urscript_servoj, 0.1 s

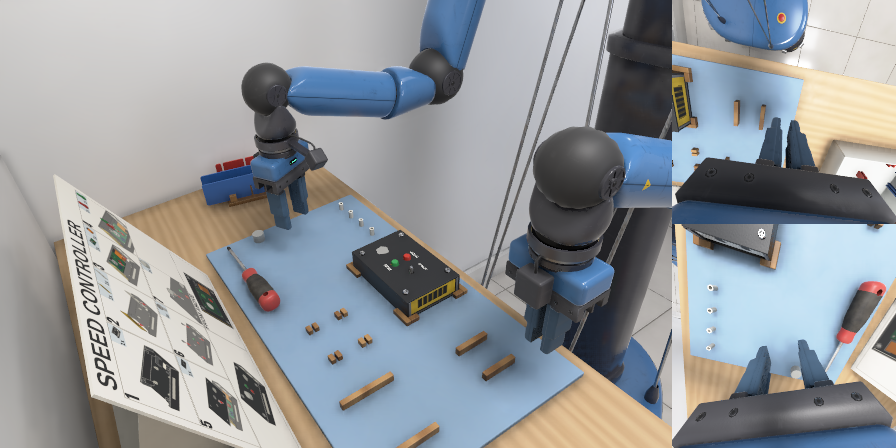R joints 1 12 96 0 -108 63, 505 -225 86, -1 1 -100, 90 44 0, 40. L joints -1 -5 118 0 -113 0, 391 213 95, 0 0 -100, 1 100 0, 12. Torso joints 730. Camera 774 460 566, -37 -73 -57, -85 52 -10
servoj([0.0261, 0.2122, 1.6712, 0.0085, -1.8904, 1.0961]) # right
rq_move(147) # right
servoj([-0.0094, -0.0904, 2.0612, -0.0019, -1.9705, 0.0024]) # left
rq_move(223) # left
set_torso([0.730])

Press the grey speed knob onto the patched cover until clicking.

servoj([0.1112, 0.2841, 1.5675, -0.0016, -1.8553, 0.8218]) # right
